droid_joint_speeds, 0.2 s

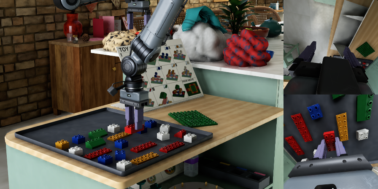R joints 10 58 -100 98 -2 -39 98, 58 -312 55, 0 0 -100, 3 100 0, 30. L joints 23 -6 -13 82 1 -105 13, 545 118 326, 0 0 -100, 0 -100 0, 94. Torso joints 683. Base. Camera -1076 -1389 540, 72 66 -24, 68 -74 0

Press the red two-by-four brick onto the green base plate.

[0.43, 0.09, 0.02, 0.06, -0.54, 0.09, -0.36, 0.78, -0.01, 0.00, 0.00, 0.02, 0.00, -0.02, 0.00, 0.00, -0.006, 0.000, 0.000, 0.00]
